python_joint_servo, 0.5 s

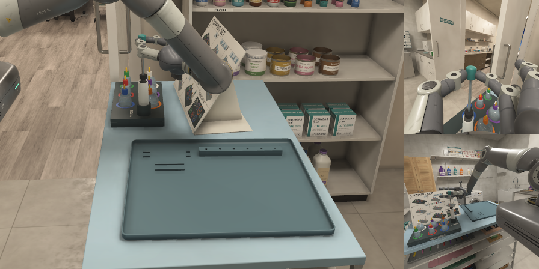R joints -2 62 12 80 3 143 -107, 497 307 271, -69 71 12, 71 70 0, 14, tips 0 -21 175, 30 95 175, 0 17 177, -30 102 174. Torso joints 834. Base. Camera 546 -1117 703, 8 88 -46, 100 -7 3
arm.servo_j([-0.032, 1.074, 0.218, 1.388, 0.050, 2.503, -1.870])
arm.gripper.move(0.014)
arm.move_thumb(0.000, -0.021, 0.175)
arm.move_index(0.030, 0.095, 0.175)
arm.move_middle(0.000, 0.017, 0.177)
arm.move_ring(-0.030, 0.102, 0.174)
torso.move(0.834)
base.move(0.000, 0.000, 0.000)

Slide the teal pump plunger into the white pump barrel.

arm.servo_j([-0.046, 1.096, 0.195, 1.380, 0.049, 2.508, -1.897])
arm.gripper.move(0.000)
arm.move_thumb(0.000, -0.001, 0.167)
arm.move_middle(0.000, -0.013, 0.162)
arm.move_ring(-0.030, 0.108, 0.169)
